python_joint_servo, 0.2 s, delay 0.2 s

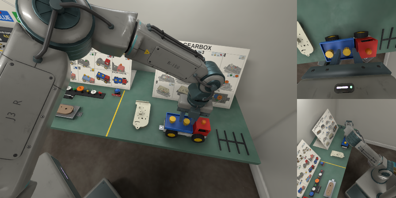R joints -32 55 -60 95 53 63 107, 604 -62 95, 0 0 -100, 49 -87 0, 37. Torso joints 501. Camera 266 -129 550, 51 42 -75, 67 -74 5
arm.servo_j([-0.555, 0.954, -1.053, 1.652, 0.918, 1.102, 1.859])
arm.gripper.move(0.037)
torso.move(0.501)

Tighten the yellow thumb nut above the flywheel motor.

arm.servo_j([-0.566, 0.861, -1.081, 1.642, 0.850, 1.162, 1.813])
arm.gripper.move(0.045)
